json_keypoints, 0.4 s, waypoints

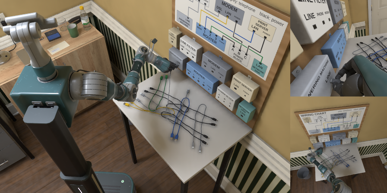R 579 -484 116, 43 -67 -61, -81 -58 7, 0, tips 16 40 123, 16 60 125, 7 45 63, -10 43 56, -22 42 51. Base. Camera -626 -486 1248, 64 11 -76, 8 -99 -8
{"arm": {"points": [528.3, -404.2, 189.7, 587.4, -478.4, 115.5, 571.2, -490.0, 116.9], "thumb": [15.9, 39.6, 122.7], "index": [15.6, 59.8, 124.9], "middle": [6.6, 44.8, 63.0], "ring": [-10.3, 42.9, 55.7], "little": [-22.1, 41.8, 50.7]}, "base": [0.0, 0.0, 0.000]}

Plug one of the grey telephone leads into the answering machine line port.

{"arm": {"points": [532.8, -410.6, 189.0, 592.5, -484.5, 115.0, 576.3, -496.1, 116.3], "thumb": [20.8, 66.7, 109.4], "index": [21.7, 29.4, 109.9], "middle": [6.5, 45.0, 62.8], "ring": [-10.4, 43.1, 55.3], "little": [-21.4, 41.1, 51.3]}, "base": [0.1, -0.1, 0.000]}
